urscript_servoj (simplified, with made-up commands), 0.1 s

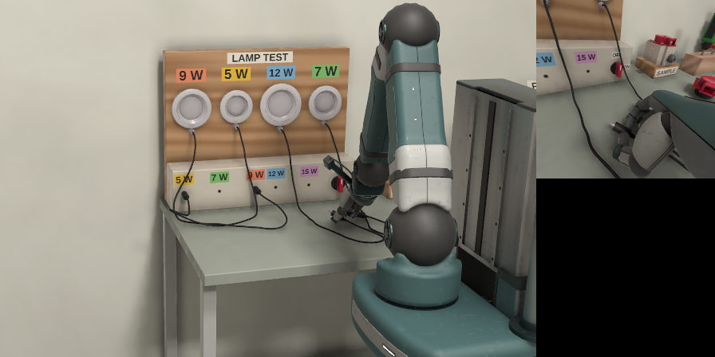R joints 102 21 132 -18 49, -9 -507 789, 39 -38 -84, -75 -65 -5, 0, tips 18 36 105, 20 59 106, 7 44 64. Torso joints 472. Base. Camera 704 1172 1444, -30 -91 -29, -95 30 2
servoj([1.7751, 0.3615, 2.3017, -0.3137, 0.8624])
rq_move(254)
set_thumb([0.018, 0.036, 0.105])
set_index([0.020, 0.059, 0.106])
set_middle([0.007, 0.044, 0.064])
set_torso([0.472])
set_base([0.000, 0.000, 0.0000])

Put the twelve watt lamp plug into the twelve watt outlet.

servoj([1.7708, 0.3123, 2.2360, -0.1303, 0.9875])
rq_move(255)
set_thumb([0.021, 0.055, 0.093])
set_index([0.023, 0.041, 0.094])
set_middle([0.007, 0.045, 0.064])
set_base([0.000, 0.000, -0.0002])
